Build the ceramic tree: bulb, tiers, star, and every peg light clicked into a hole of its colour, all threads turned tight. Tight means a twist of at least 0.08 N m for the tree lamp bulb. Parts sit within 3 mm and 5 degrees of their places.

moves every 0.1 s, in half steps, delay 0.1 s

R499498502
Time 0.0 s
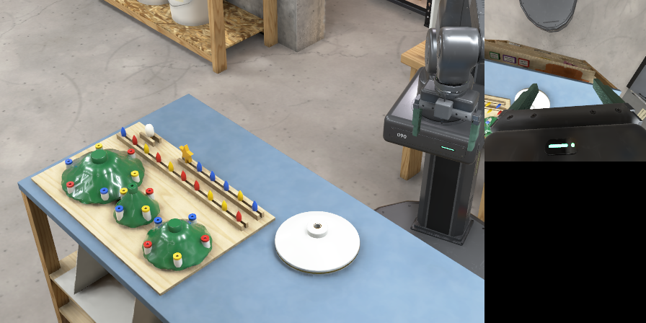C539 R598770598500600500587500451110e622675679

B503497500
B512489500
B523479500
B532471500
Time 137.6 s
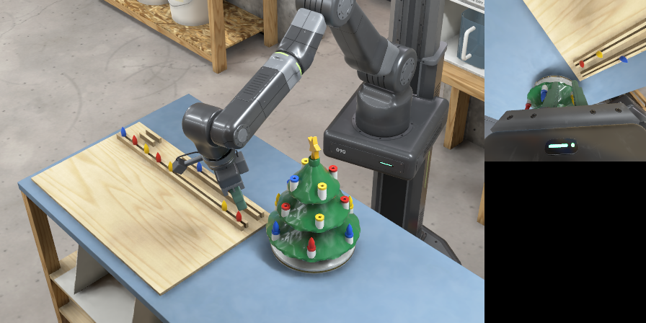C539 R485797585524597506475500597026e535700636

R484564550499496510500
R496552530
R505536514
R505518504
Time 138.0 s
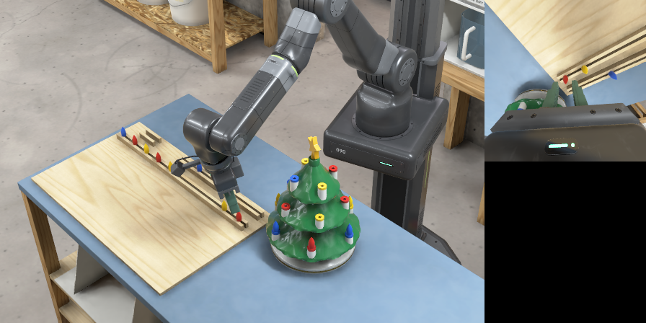C539 R483809593519598506474500596026e533701637

hold
R502498501
hold
R502502501
R506514502
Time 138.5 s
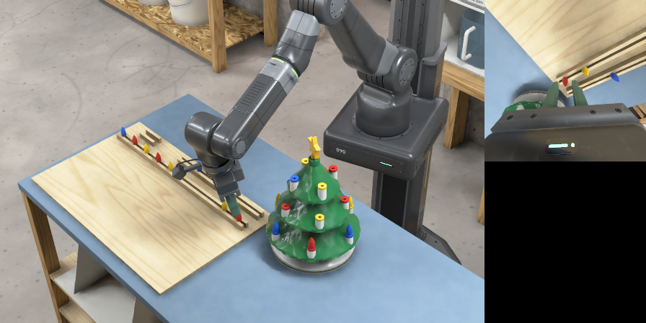C539 R483810593519598506474500596026e533701636

R508528502
R508534502
R508530502
R506518502
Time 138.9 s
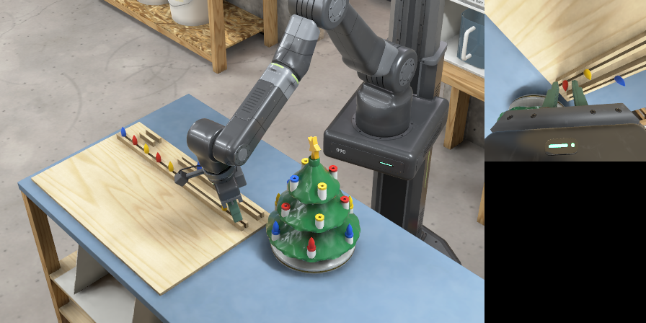C539 R484816593519598506474500596026e532703634

hold
hold
R501498502498500501474
hold
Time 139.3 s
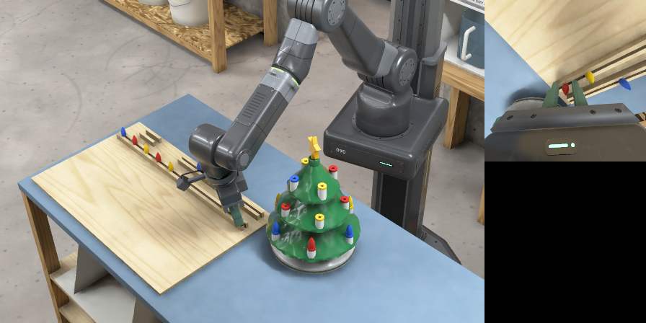C539 R484817593519598506474500596026e532703634

R502498501500500500500
hold
hold
hold
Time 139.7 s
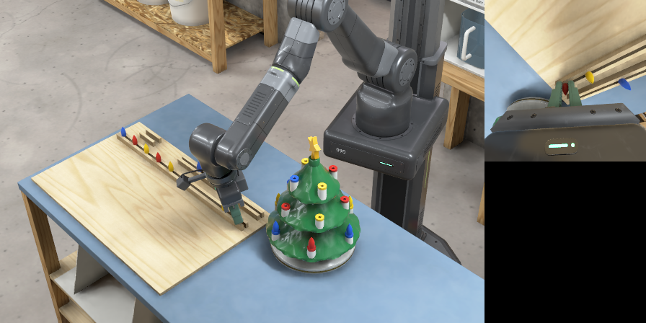C539 R484817593519598505474500596012e532703634

R501496502
R501482502
R502462499
R507438490501498498500
R510418480501496496500
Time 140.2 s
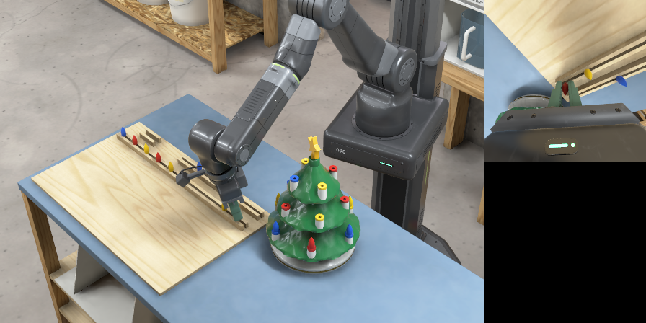C539 R485812592519598505474500596012e534700636

R514408464502494494500
R520408451503492490500
R526412443503490490500
R533418441503488490500
